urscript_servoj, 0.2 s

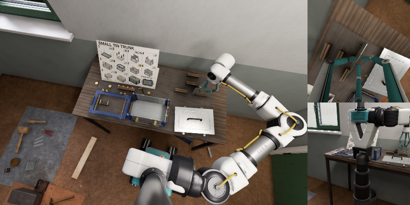R joints 93 45 -96 108 90 -86 -123, 575 -190 131, 1 0 -100, -100 -10 -1, 21, tips 0 -17 200, 14 9 199, -15 9 200. Torso joints 401. Base. Camera 43 8 1050, 34 11 -93, 29 -96 0
servoj([1.6298, 0.7938, -1.6685, 1.8840, 1.5665, -1.4949, -2.1494])
rq_move(225)
set_thumb([0.000, -0.017, 0.200])
set_index([0.014, 0.009, 0.199])
set_middle([-0.015, 0.009, 0.200])
set_torso([0.401])
set_base([0.000, 0.000, 0.0000])

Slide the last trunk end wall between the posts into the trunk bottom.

servoj([1.5956, 0.7943, -1.6855, 1.8929, 1.5177, -1.4624, -2.1365])
rq_move(224)
set_index([0.014, 0.009, 0.200])
